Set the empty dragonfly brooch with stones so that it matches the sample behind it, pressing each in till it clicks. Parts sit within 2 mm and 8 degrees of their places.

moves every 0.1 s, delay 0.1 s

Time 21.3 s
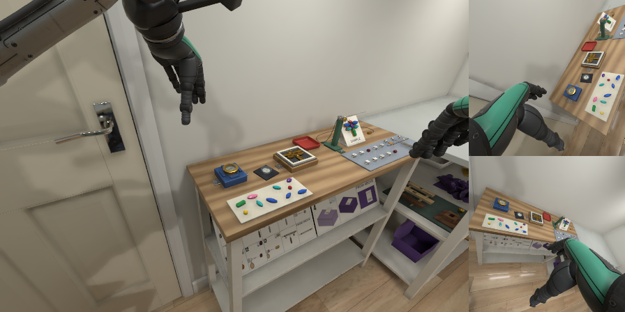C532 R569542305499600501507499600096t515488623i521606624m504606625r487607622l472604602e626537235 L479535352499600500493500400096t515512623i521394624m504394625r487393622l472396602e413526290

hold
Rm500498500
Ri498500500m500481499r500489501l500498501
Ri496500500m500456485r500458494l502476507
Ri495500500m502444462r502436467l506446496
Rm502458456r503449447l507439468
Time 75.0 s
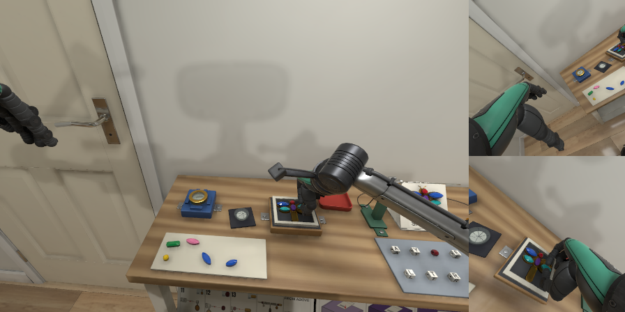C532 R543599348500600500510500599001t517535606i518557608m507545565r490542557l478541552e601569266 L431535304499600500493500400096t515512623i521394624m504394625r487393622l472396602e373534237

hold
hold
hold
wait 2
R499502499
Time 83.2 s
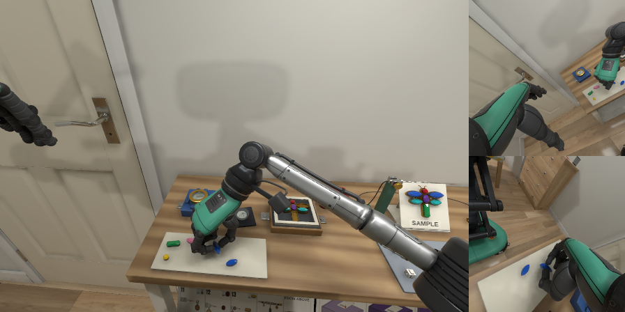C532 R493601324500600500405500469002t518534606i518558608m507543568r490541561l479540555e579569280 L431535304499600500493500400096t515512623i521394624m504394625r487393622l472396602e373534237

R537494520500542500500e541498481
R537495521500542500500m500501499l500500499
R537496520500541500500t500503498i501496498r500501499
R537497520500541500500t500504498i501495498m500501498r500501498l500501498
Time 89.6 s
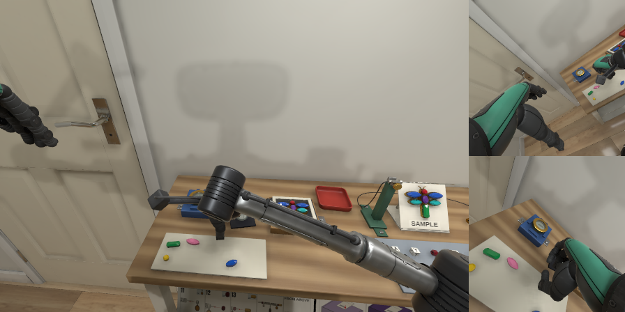C532 R486600333500600500497500600008t518531607i518563608m506544574r490540566l478539559e566572282 L431535304499600500493500400096t515512623i521394624m504394625r487393622l472396602e373534237

R450503484501496500500e461499504
R455503484500497501500e464499502
R462503486500497501500e471494502
R474501491e481490503
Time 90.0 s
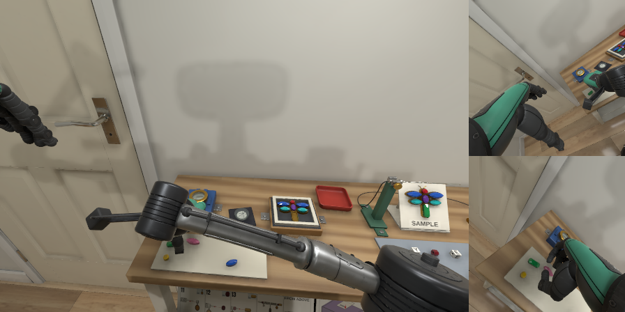C532 R469602327500600499492501600008t518531607i518563608m506544574r490540566l478539559e554572283 L431535304499600500493500400096t515512623i521394624m504394625r487393622l472396602e373534237

R484500495501498500500e489491503
R493501497500499500500e496496502
hold
hold
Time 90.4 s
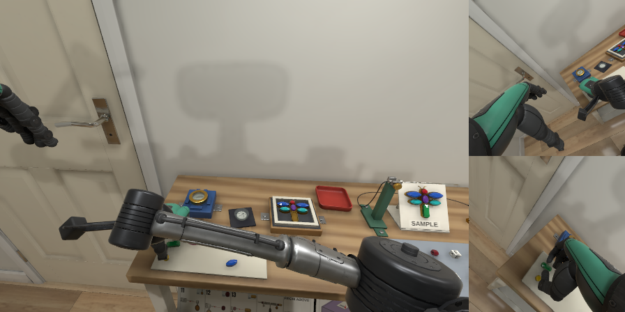C532 R463602325500600500490500600008t518531607i518563608m506544574r490540566l478539559e548569284 L431535304499600500493500400096t515512623i521394624m504394625r487393622l472396602e373534237

R500499500
hold
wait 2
R503504503500501500500e504496502
R506509507500502500500e507492504
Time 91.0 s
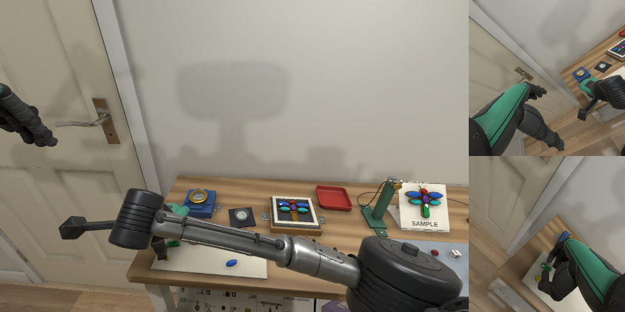C532 R463603325500600500491500600008t518531607i518563608m506544574r490540566l478539559e549568284 L431535304499600500493500400096t515512623i521394624m504394625r487393622l472396602e373534237

R506511507e506495503
R505510504e504500500
R502506502
R500503501t500503500i501497500
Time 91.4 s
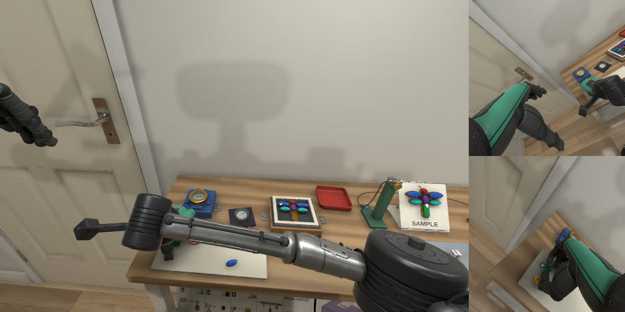C532 R465607327500600500492500600008t518531607i518563608m506544574r490540566l478539559e550567285 L431535304499600500493500400096t515512623i521394624m504394625r487393622l472396602e373534237

Rt500505500i501495500
hold
Ri500495500
Ri500495500
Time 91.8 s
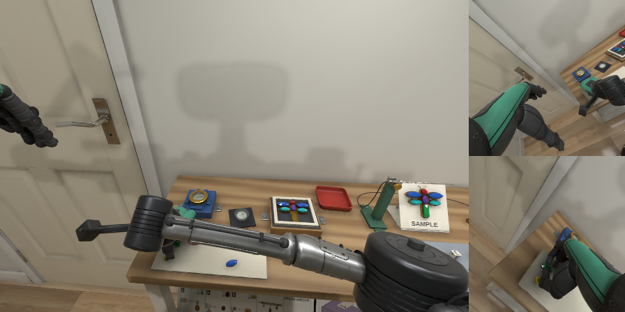C531 R465607328500600500492500600002t518535607i519559608m506544574r490540566l478539559e551567285 L431535304499600500493500400096t515512623i521394624m504394625r487393622l472396602e373534237

Rt500498499i500499499
Rt500501498i500497498m500500498r500500498l501500499
Rm500500497r500500497l501500497
Rt500503498i500496498m500500497
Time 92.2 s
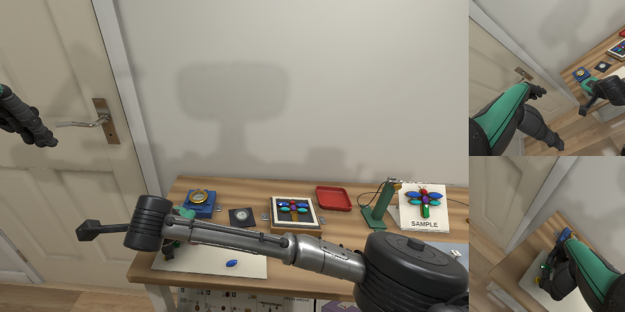C531 R465607328500600500492500600002t518534606i518557608m506544573r490540565l479539559e551567285 L431535304499600500493500400096t515512623i521394624m504394625r487393622l472396602e373534237

R501497499m500500497r500500497
R502493500t500504498i501496498m500500497r500500497l500500498e504492504
R510488503500495500500m500500497l500500498e515490505
R521486505500488500500m500500497r500500497l500501498e530492503
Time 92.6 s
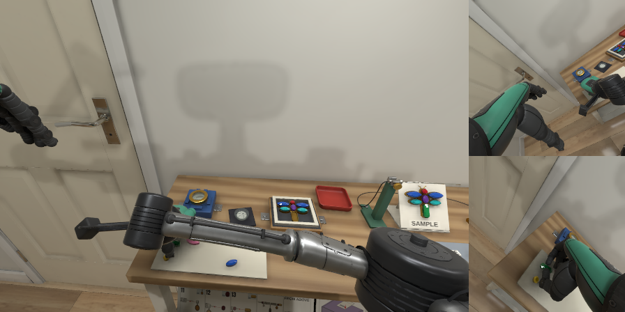C532 R466605327500600500491500600002t518534606i519557608m506544569r490540561l479539555e551566285 L431535304499600500493500400096t515512623i521394624m504394625r487393622l472396602e373534237

R536486508500481500500e548494499
R547489511500475500500m500500497r500501498l500501498e560494494
R552492512499472501500e563494488
R552493512499471501500
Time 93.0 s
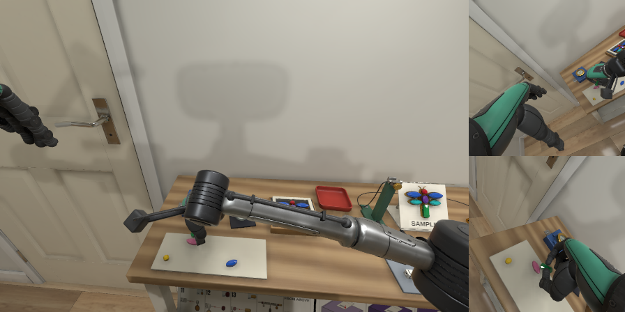C531 R482600331500600501462500592002t517534606i519557608m506544566r490540559l479540553e569563285 L431535304499600500493500400096t515512623i521394624m504394625r487393622l472396602e373534237

R552494512499470500500r499501499l500501499
R552496512499470500500
R553497513500471500500
R553498513500471501500
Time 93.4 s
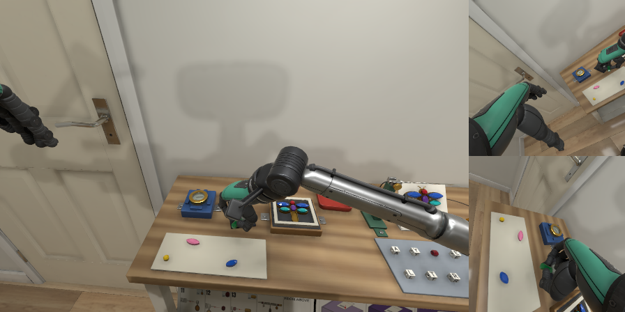C531 R504598336501600500426500568001t517534606i519557608m506544565r490541558l478541552e591560278 L431535304499600500493500400096t515512623i521394624m504394625r487393622l472396602e373534237

R553499513499471500500
R551500512499472500500
R546501511499474500500
R540502509499477500500
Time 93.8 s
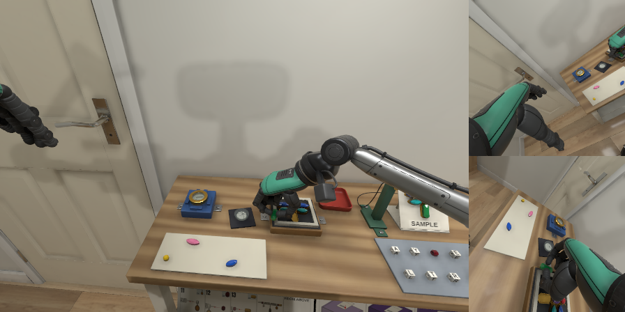C531 R525598341500600500405500532001t517534606i519557608m506544565r490541558l478541552e600559271 L431535304499600500493500400096t515512623i521394624m504394625r487393622l472396602e373534237

R528503506499484500500
R516503504500490500500
R507502502
hold
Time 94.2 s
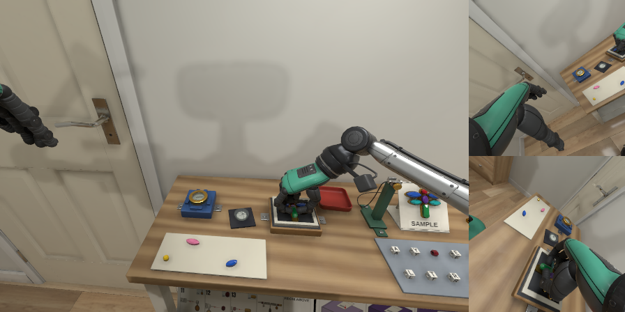C531 R536599344499600500401499511001t517534606i519557608m506544565r490541558l478541552e600559272 L431535304499600500493500400096t515512623i521394624m504394625r487393622l472396602e373534237

hold
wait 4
R500502498500503500500
R500504497500505500500
R500505498500504500500t501503499r500501499
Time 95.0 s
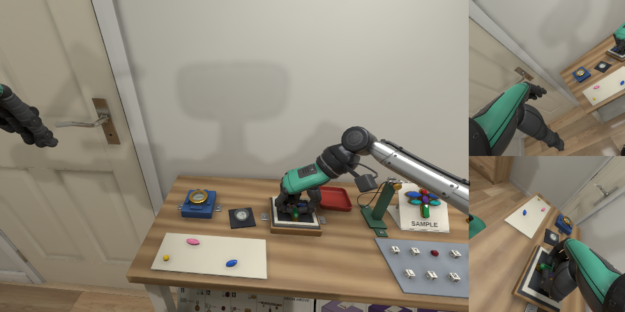C531 R536600343500600500401500514001t517534606i519557608m506544565r490541558l478541552e601560271 L431535304499600500493500400096t515512623i521394624m504394625r487393622l472396602e373534237

R500504499
R500504500
Ri500497499
Rt500501500i500499500
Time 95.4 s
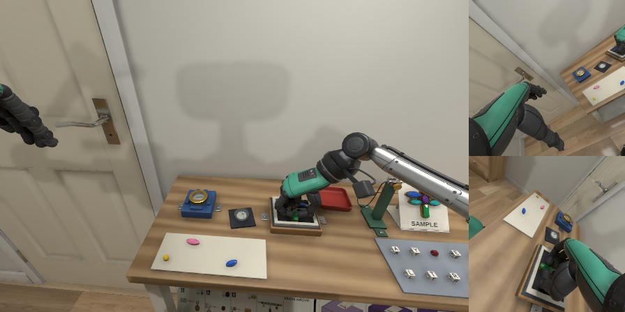C531 R536601343500600500401500517002t518534607i519557607m506544565r490542557l478541552e601561270 L431535304499600500493500400096t515512623i521394624m504394625r487393622l472396602e373534237

Rt499500500i500501500
Rt500499500i500502500
Rt500498500i500503500
Ri499504500m500500503r500500502l500500502
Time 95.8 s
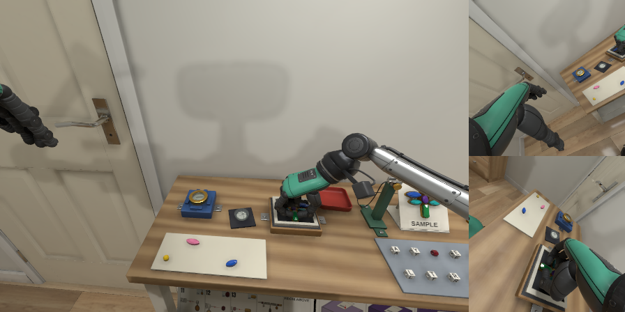C531 R536601343500600500401500516002t517534607i519557608m506544565r490542557l478541552e601561270 L431535304499600500493500400096t515512623i521394624m504394625r487393622l472396602e373534237

Rt500499500m500500506r500500504l500500503
R500497500m500500506r500499504l500499503
R500494501t500503500i500497500m500500507r500498507l501498506
R500494501t500505500i501495500
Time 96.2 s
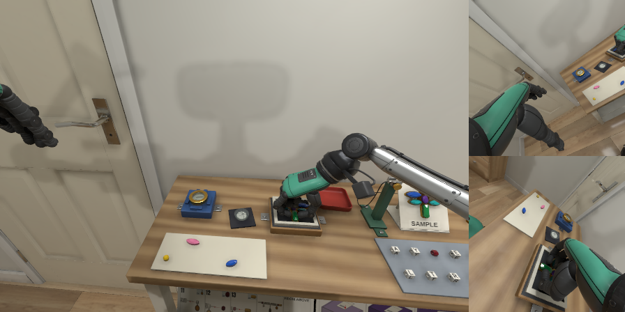C531 R536601343500600500401500516006t518532607i518561608m506544570r490542561l478541555e601560270 L431535304499600500493500400096t515512623i521394624m504394625r487393622l472396602e373534237

hold
Rt500503500i501495500
Ri500495500
Rt500501500i500495500
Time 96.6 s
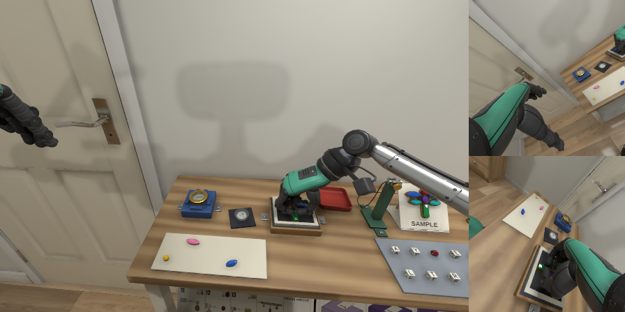C531 R536600343500600500401500516000t518537607i519555608m506544574r490540566l479539559e601560271 L431535304499600500493500400096t515512623i521394624m504394625r487393622l472396602e373534237

Rt500502500
Rt500504500
R500501500t500504500
R500505500t500502499e501498501
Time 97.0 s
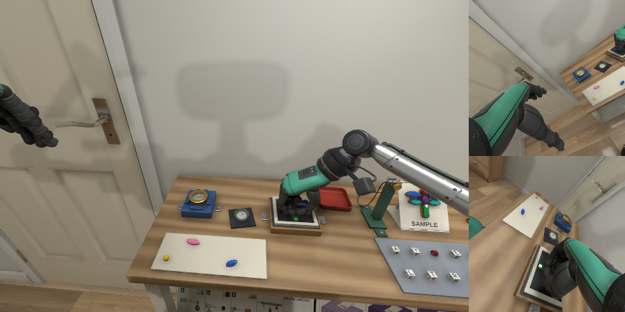C531 R536600343500600500401500516000t518539607i519552608m506544574r490540566l479539559e601560271 L431535304499600500493500400096t515512623i521394624m504394625r487393622l472396602e373534237

R500509500t500502498i501496498m500500499r500500499l500500499
R501512499t500503498m500500497r500500497l500500498
R501515499i501495498l501500497
R501514499499500499500m500500497r500500497
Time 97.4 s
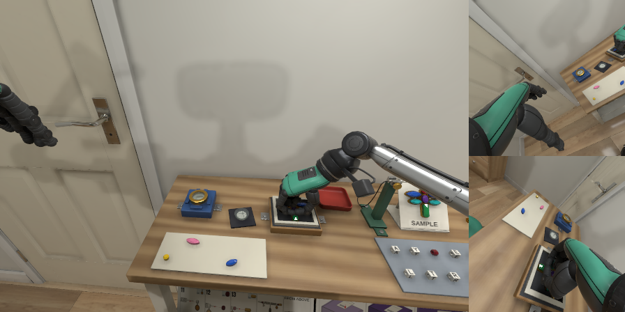C531 R536601344499600501401499517000t517540605i520551606m506544572r490540564l478539558e601560271 L431535304499600500493500400096t515512623i521394624m504394625r487393622l472396602e373534238

Rm500500497r500500497l501501498
Rm500500497l500500498
R501513499m500500497r500500497l500500498
R501511499i500497500l500500498
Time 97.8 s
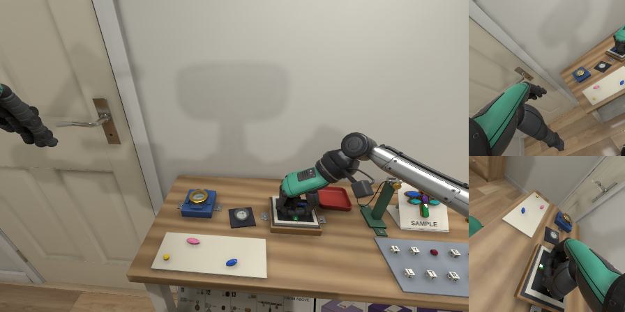C531 R536601344500600501401499517000t517540604i520550606m507544568r490540560l479540555e601560271 L431535304499600500493500400096t515512623i521394624m504394625r487393622l472396602e373534238

R501503499t500499501i499502501m500499500r500501500l501500500
R502492499t500493501i498512502m500500502r500500502l500500503
R505478497t500488501i498517502m500501504r500501505
R509465492t500487502i498516501m500501504
R518458482t500490502r500501503l500500502
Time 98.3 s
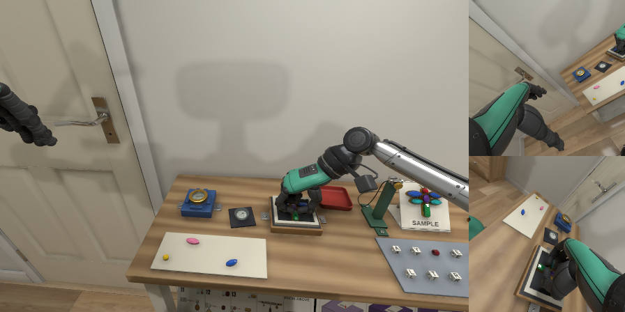C532 R537597343500600500401500516004t517534605i518561607m507544570r490540562l479540556e602558270 L431535304499600500493500400096t515512623i521394624m504394625r487393622l472396602e373534237

R527454474t500495501m500499503r500500502
R533454468l500500502e528480474
R535456466
R533462468
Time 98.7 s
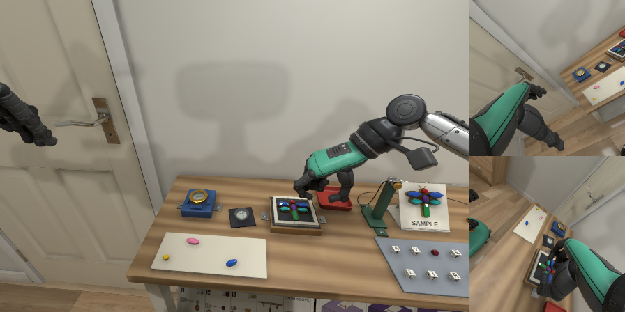C532 R547579333500600501401500516017t517524607i517570608m507543574r490541566l478539559e612551263 L431535304499600500493500400096t515512623i521394624m504394625r487393622l472396602e373534237

R529469472
R521478480
R513487488
R506495495
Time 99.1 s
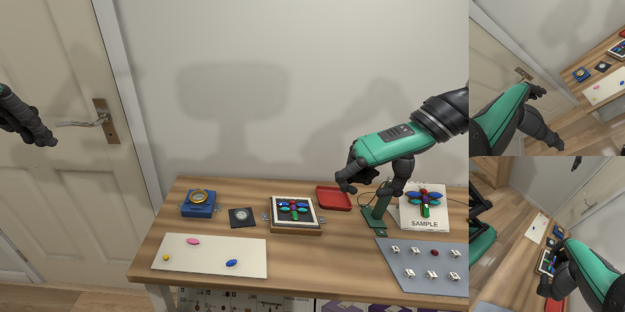C531 R559565321500600501401500516017t517524607i517570608m507543574r490541566l478540559e620546251 L431535304499600500493500400096t515512623i521394624m504394625r487393622l472396602e373534237

R502498498
hold
hold
hold
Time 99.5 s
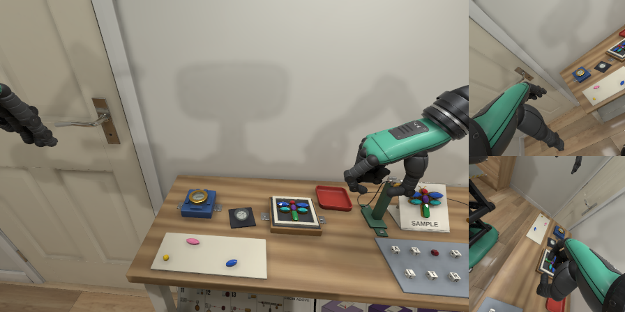C532 R560564320500600500401500516017t517524607i517570608m507543574r490541566l478540559e620546251 L431535304499600500493500400096t515512623i521394624m504394625r487393622l472396602e373534237

hold
hold
hold
hold
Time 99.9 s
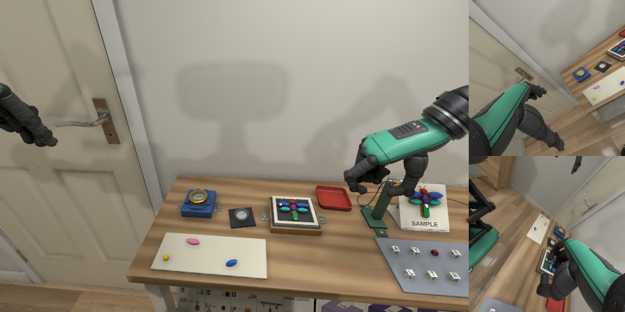C532 R560564320500600500401500516017t517524607i517570608m507543574r490541566l478540559e620546251 L431535304499600500493500400096t515512623i521394624m504394625r487393622l472396602e373534237

hold
hold
hold
hold
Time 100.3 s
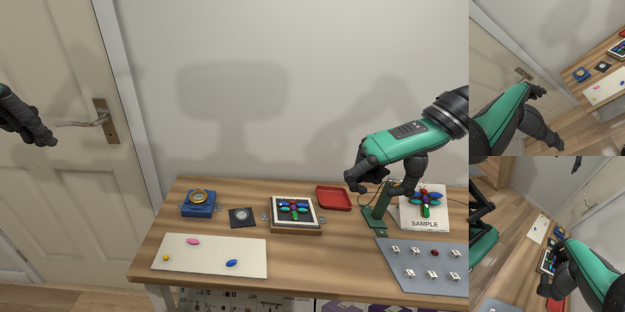C532 R560564320500600500401500516017t517524607i517570608m507543574r490541566l478540559e620546251 L431535304499600500493500400096t515512623i521394624m504394625r487393622l472396602e373534237

done
